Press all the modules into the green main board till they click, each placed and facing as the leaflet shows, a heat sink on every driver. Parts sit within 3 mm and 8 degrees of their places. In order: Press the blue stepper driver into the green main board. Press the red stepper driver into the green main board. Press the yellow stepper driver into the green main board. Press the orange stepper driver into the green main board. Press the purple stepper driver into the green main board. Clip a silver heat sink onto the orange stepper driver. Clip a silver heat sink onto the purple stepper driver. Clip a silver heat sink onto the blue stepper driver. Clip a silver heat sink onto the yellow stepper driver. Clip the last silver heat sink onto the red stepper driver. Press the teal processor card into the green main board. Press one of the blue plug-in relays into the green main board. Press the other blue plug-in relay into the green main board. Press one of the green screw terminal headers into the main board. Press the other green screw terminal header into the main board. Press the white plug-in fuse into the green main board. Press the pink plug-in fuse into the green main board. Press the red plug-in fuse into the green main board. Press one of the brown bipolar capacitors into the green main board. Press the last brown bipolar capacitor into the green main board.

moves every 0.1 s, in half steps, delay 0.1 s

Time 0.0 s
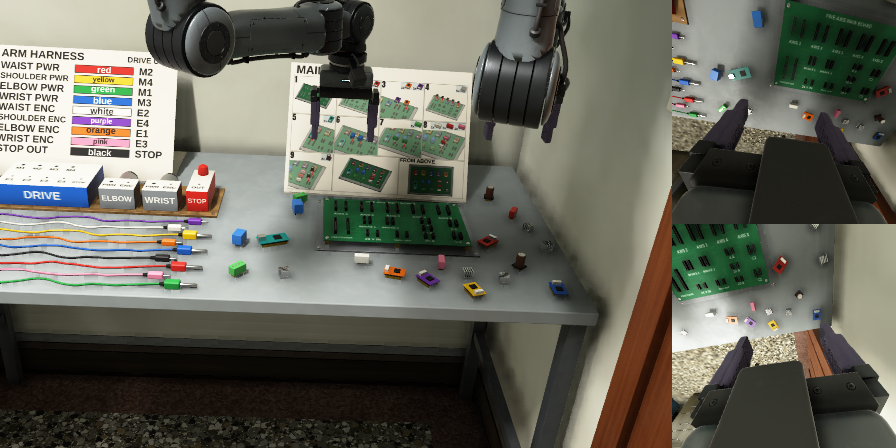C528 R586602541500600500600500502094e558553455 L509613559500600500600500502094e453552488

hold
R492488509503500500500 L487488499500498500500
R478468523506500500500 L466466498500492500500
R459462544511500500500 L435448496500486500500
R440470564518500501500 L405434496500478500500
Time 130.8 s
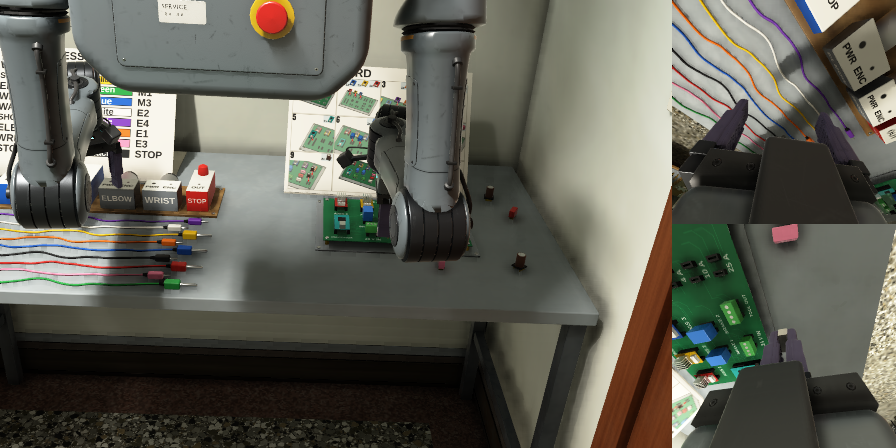C528 R534653544499600500500500400011e536601454 L389646554500600500575500566094e408603466

R581502552501498499500
R572510546501498499500
R555518533
R535524522
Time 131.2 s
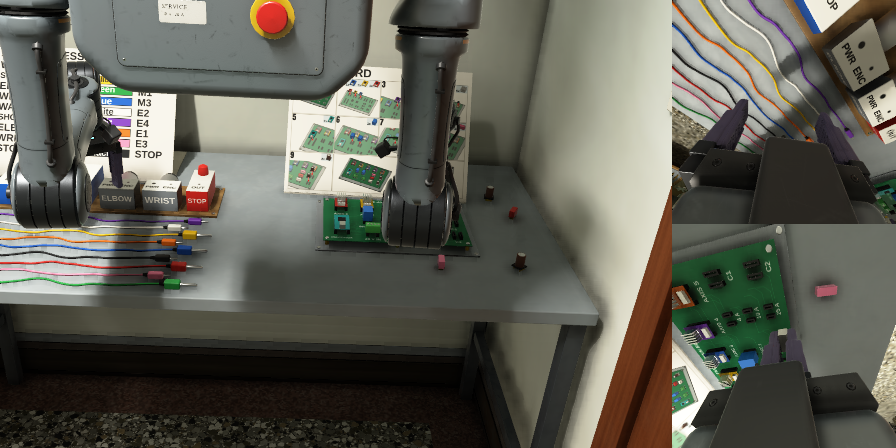C528 R551653555499600500501500400011e534603467 L389646554500600500575500566094e407603466

R517522511
R506516503500498500500
R501508501
hold
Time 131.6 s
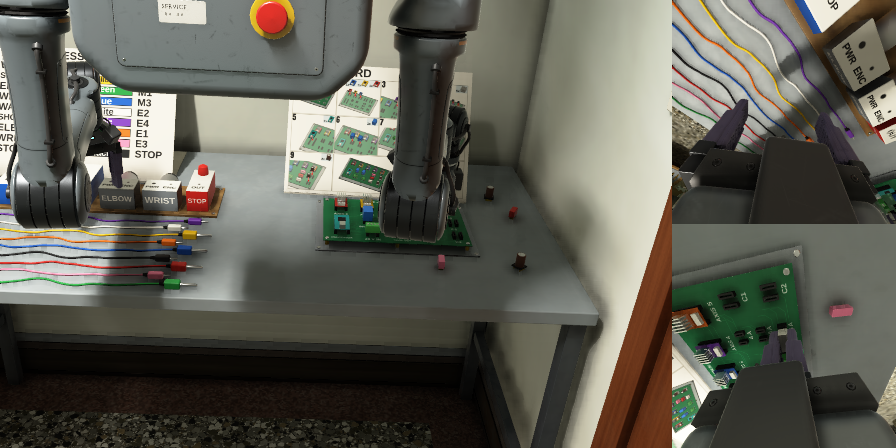C528 R556658558499600500502500400011e534603471 L389646554500600500575500566094e407603466

R500500500
hold
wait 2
R500504500
R500508500
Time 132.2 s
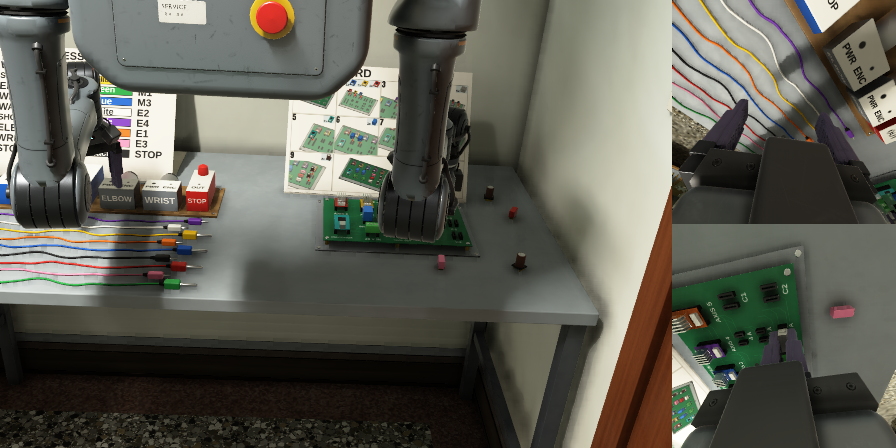C528 R556658558499600500502500400011e533603471 L389646554500600500575500566094e407603466

R500512500
R500514500
R499518499
R498522496
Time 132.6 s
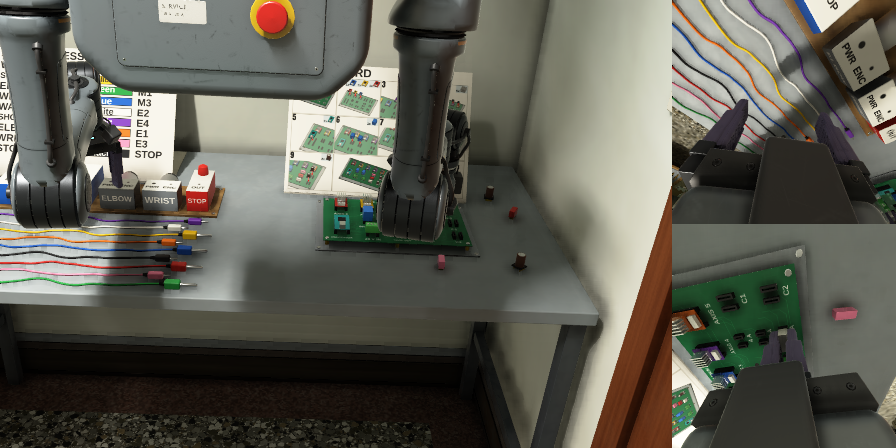C528 R556660559499600500502500400011e533603471 L389646554500600500575500566094e407603466

hold
hold
R500506497
R500498497
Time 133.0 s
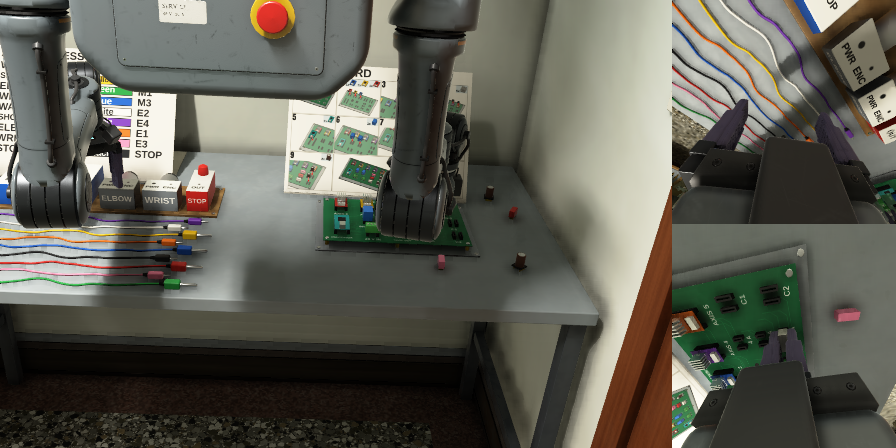C528 R556661559499600500502500400011e533603471 L389646554500600500575500566094e407603466

R499496499
R499496499500500500500
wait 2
R499498499500500500510
R499498499500500500509
hold
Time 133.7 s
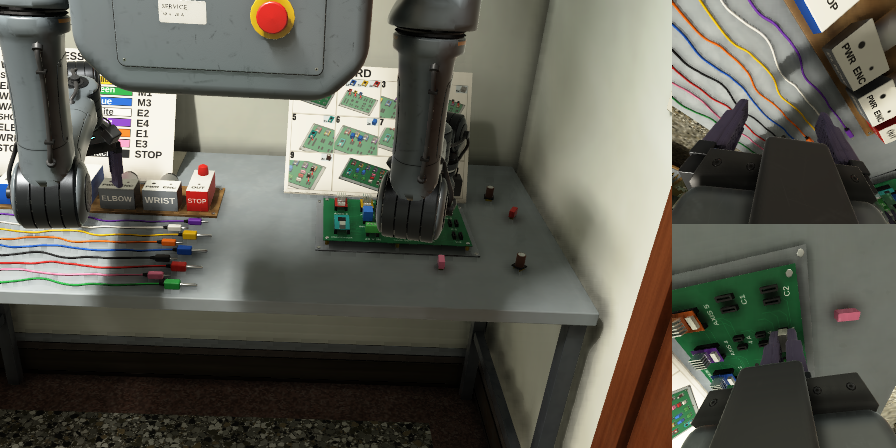C528 R556661559500600501502501400011e533603471 L389646554500600500575500566094e407603466

hold
hold
R501500499
hold
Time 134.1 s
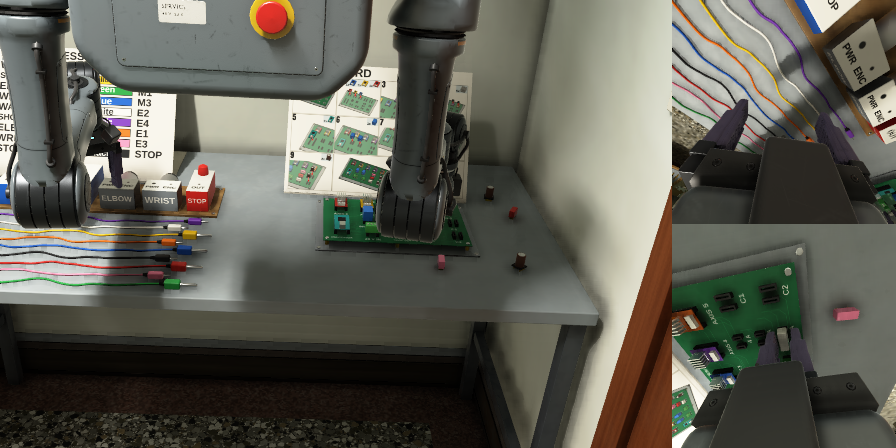C528 R556661558500600501502501400020e533603471 L389646554500600500575500566094e407603466

hold
hold
R499480501
R501458499
R505456483500502500500
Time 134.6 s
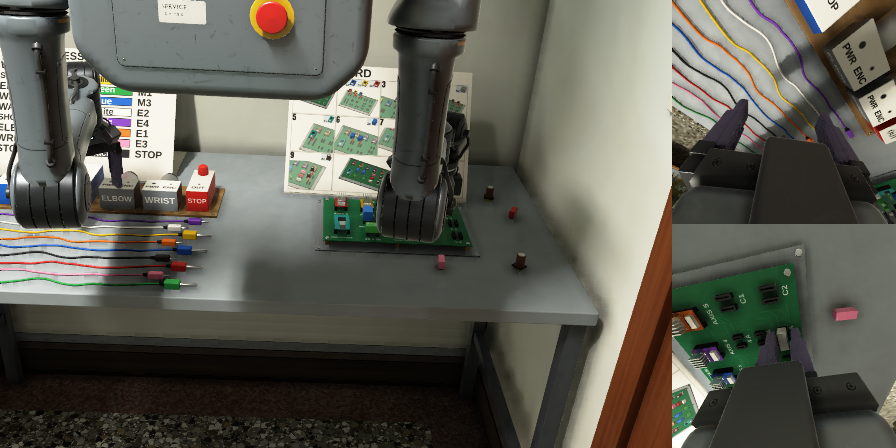C528 R556659558499600501502501400020e533603471 L389646554500600500575500566094e407603466

R506464459499504501521e495498465
R511482428497508500500e484496438
R513502411499510499500e478492421
R512524420500510500500
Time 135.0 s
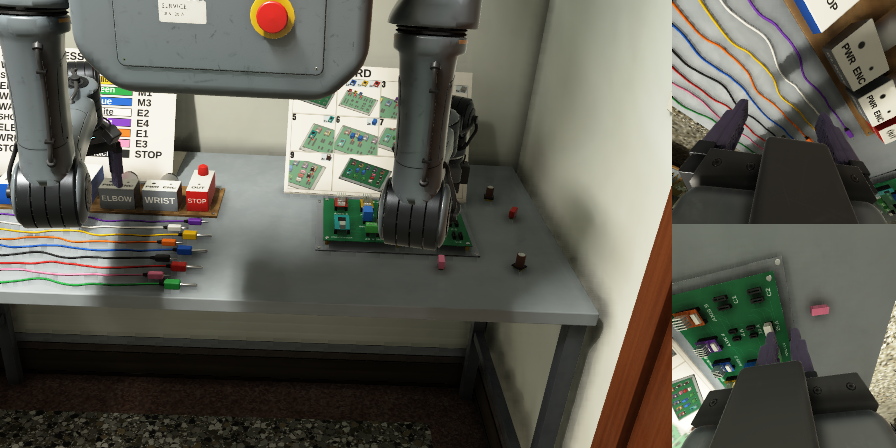C528 R558651550499600500499500400020e533603463 L389646554500600500575500566094e408603466

R509538447500506500500
R504540476
R503534494
R500520500
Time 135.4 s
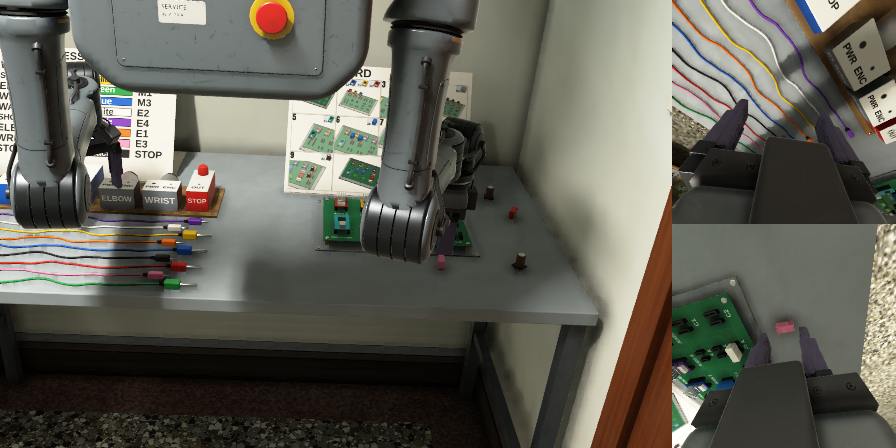C528 R559658537500600500494500400041e527601453 L389646554500600500575500566094e407603466

R500506500
hold
hold
R500512500
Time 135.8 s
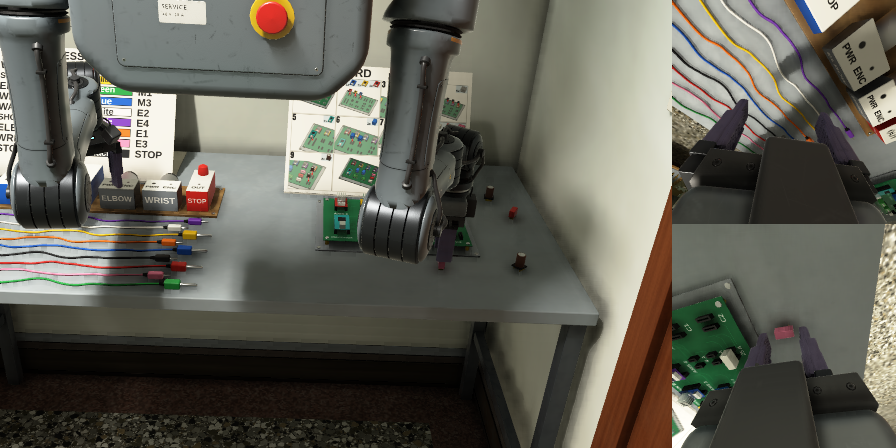C528 R560661537500600500494500400041e526601453 L389646554500600500575500566094e407603466

R500524500
R500524500
R500518500500500500478
R500510500
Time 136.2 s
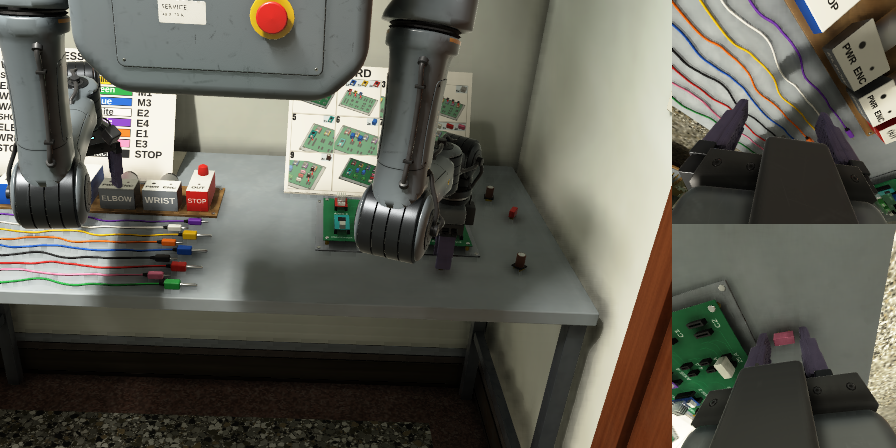C528 R560665537500600500494500400041e525601454 L389646554500600500575500566094e407603466

R500504500
hold
hold
hold
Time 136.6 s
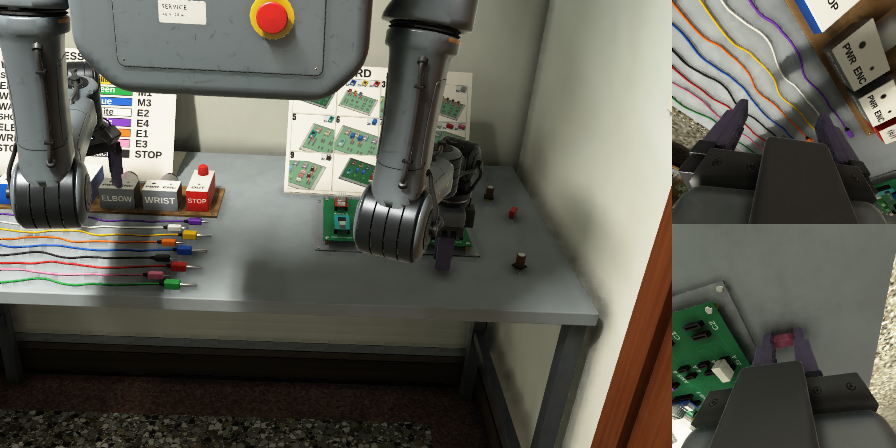C528 R560666537500600500494500400027e525601454 L389646554500600500575500566094e407603466

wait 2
R500490503
R499476504500496500500
R499460513500482500500
R498450526500468500500
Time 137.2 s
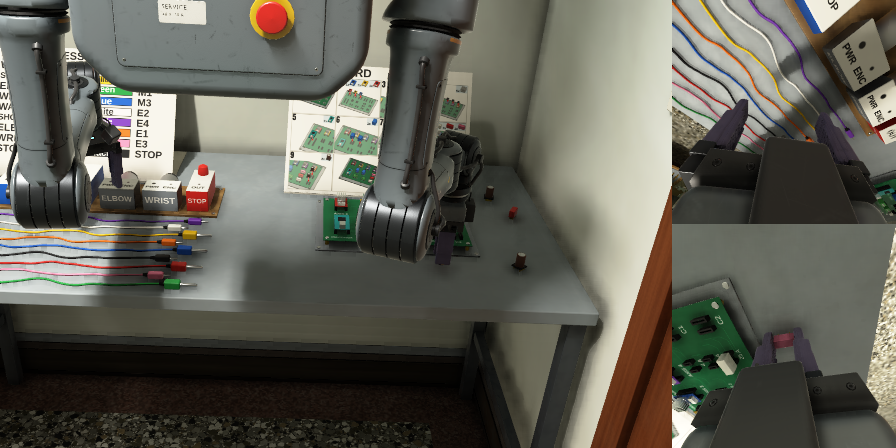C528 R559662537500600500497500400027e526601454 L389646554500600500575500566094e407603466

R495452540500452500500
R496462551500438500500
R494478558500430500500
R493492560499426501500
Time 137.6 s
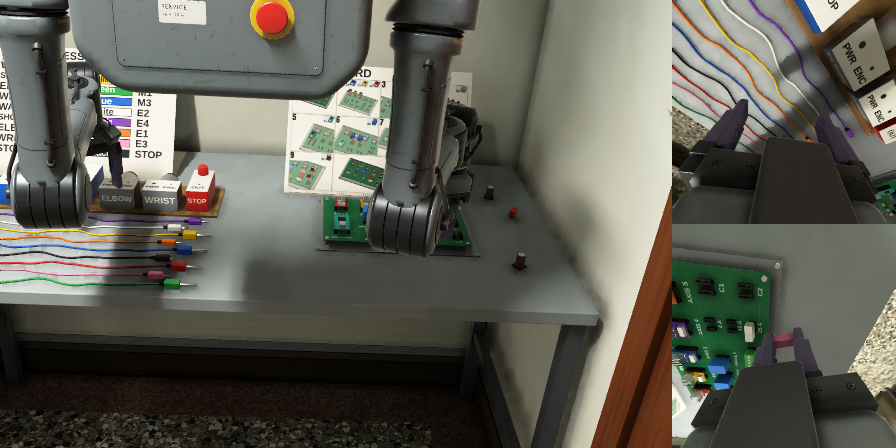C528 R559653547500600500537500407027e529602459 L389646554500600500575500566094e407603466

R493498560500424500500
R495498561500424500500
R495500561500424500500
R495500561500426500500
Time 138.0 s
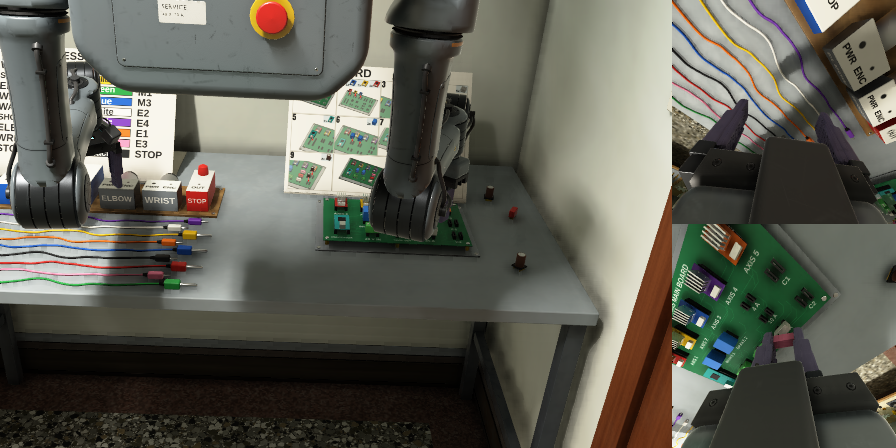C528 R557652560500600500583500444027e531603473 L389646554500600500575500566094e407603466

R493504557500430500500
R494510550501438501500
R495518537501454501500
R496522524500470500500
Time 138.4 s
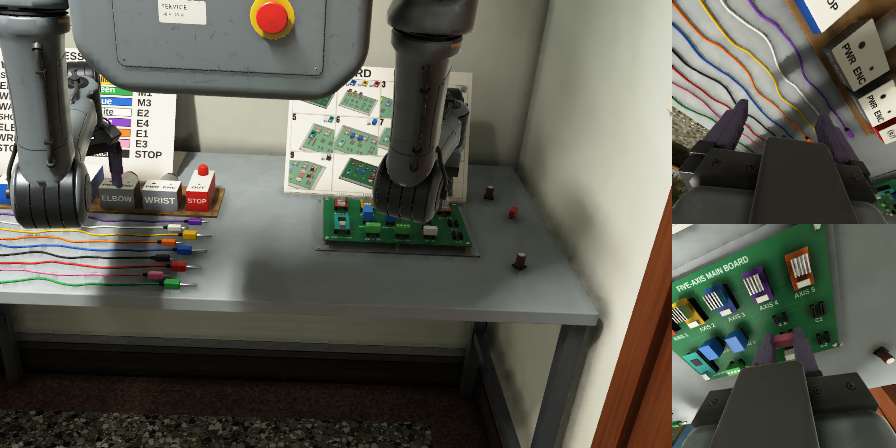C528 R556654572500600500600500491027e533602485 L389646554500600500575500566094e407603466

R499520513500484500500
R500516503
R500510500
R499504499501500499500
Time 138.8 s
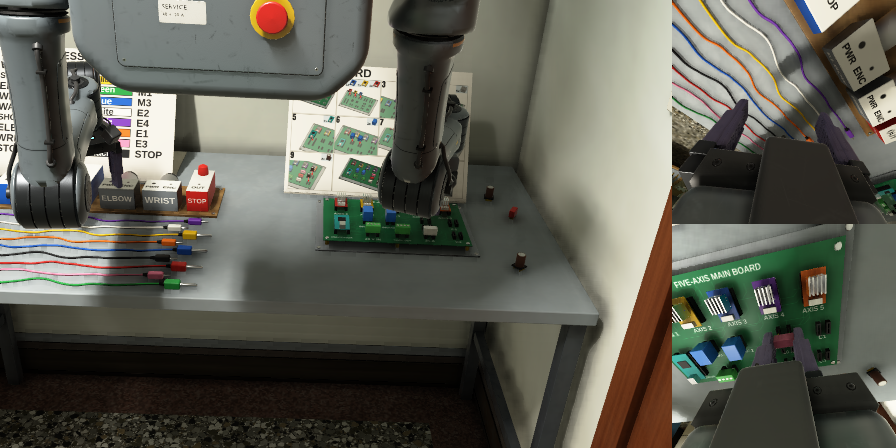C528 R556658575500600499600500502027e535602488 L389646554500600500575500566094e407603466

hold
hold
R501502501
R500506503
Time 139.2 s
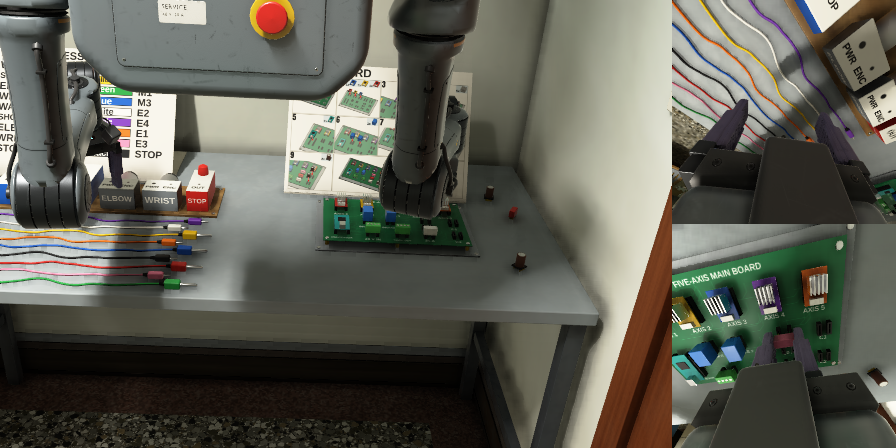C528 R556659575500600500600500502027e535602487 L389646554500600500575500566094e407603466

R500510500
R500514500
R500518497
R498520496
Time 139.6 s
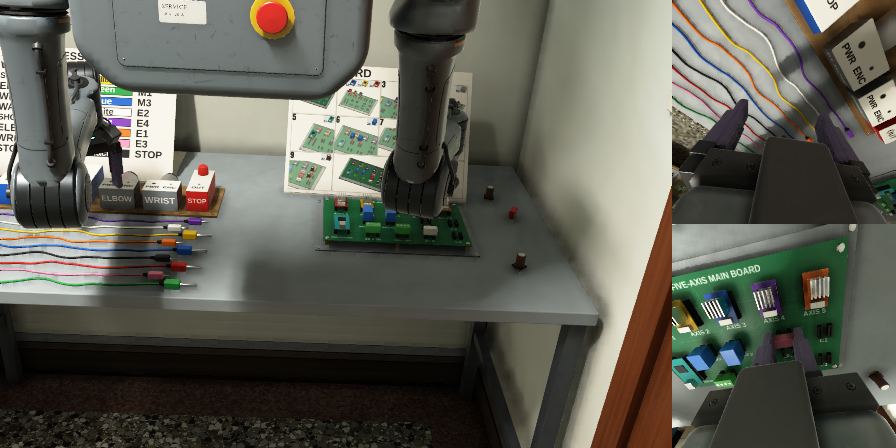C528 R556660575500600500600500502027e536602488 L389646554500600500575500566094e407603466

R498520496
R498516496
R500504497
R499498499
R499496499
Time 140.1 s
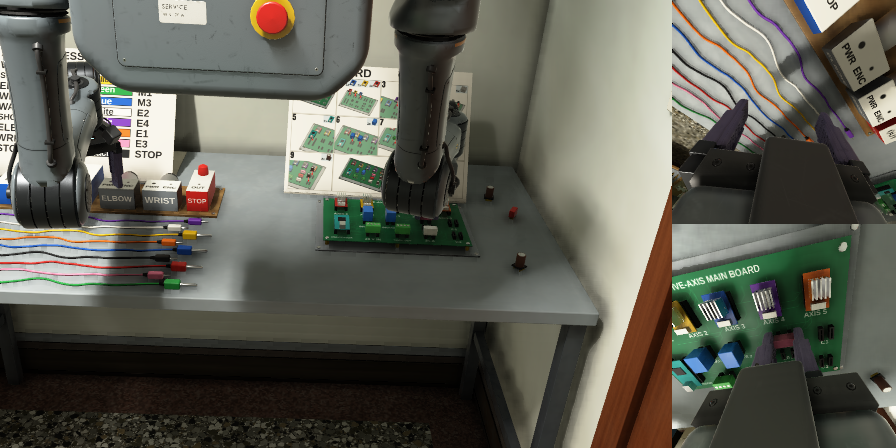C528 R556661575500600500600500502027e536602488 L389646554500600500575500566094e407603466

hold
hold
R499496499500500500510
R499498499500500500509
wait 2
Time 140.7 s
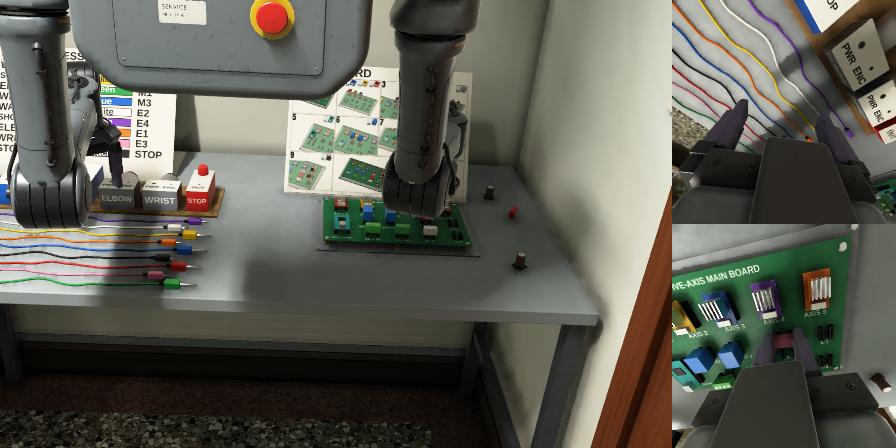C528 R556661575501600501600499502031e536602487 L389646554500600500575500566094e407603466

hold
R501500501
hold
hold
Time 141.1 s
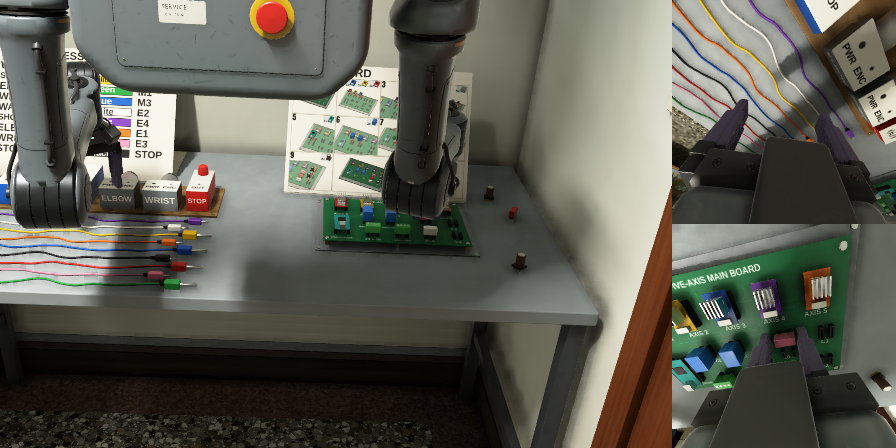C528 R556661575500600500600500502036e536602487 L389646554500600500575500566094e407603466

hold
R500478500
R504458501
R523456508500506500500
R544464517497514500489
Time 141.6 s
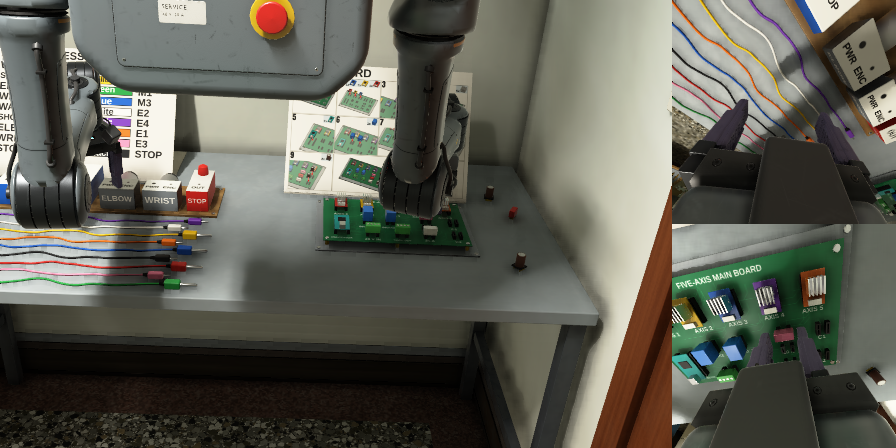C528 R556656575500600501600500502036e535602488 L389646554500600500575500566094e407603466

R580478532497526500500
R609494542500534500500
R620498545501536499500
R621500546501538499500
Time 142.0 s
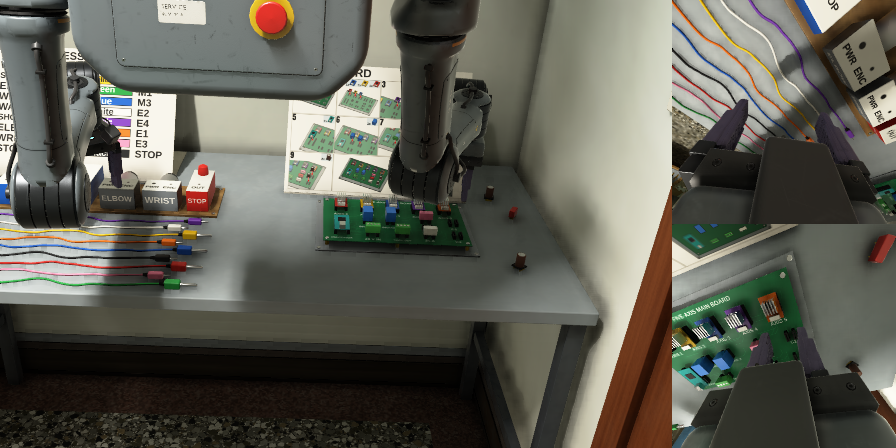C528 R572651582500600499599500484036e541599498 L389646554500600500575500566094e407603466

R621502546500538500500
R616504546501536499500
R592520537501528499500
R561538522501520499500
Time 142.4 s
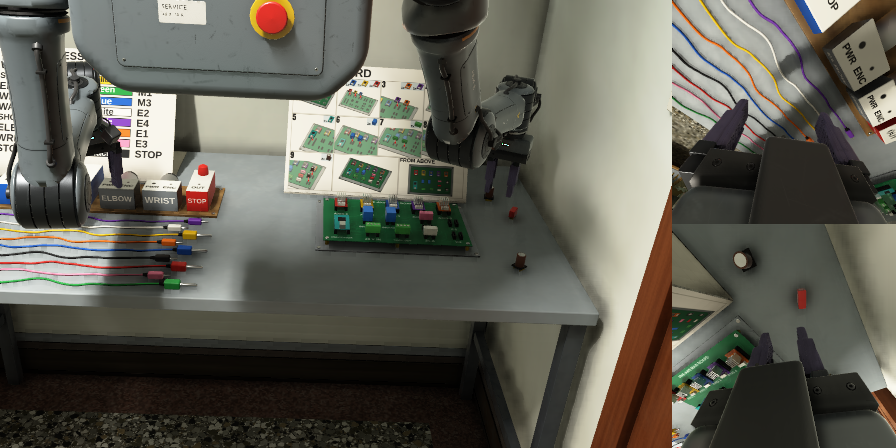C528 R599652592500600499590500456029e556589513 L389646554500600500575500566094e407603466

R528542508
R507536501
R499522499
hold
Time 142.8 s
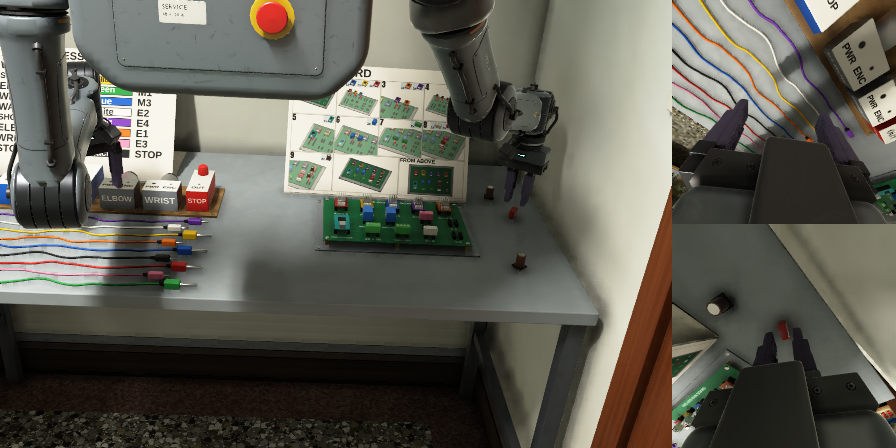C528 R607660595500600500586500449025e563582519 L389646554500600500575500566094e407603466

R500502500
hold
R500502500
R499512501500496500500
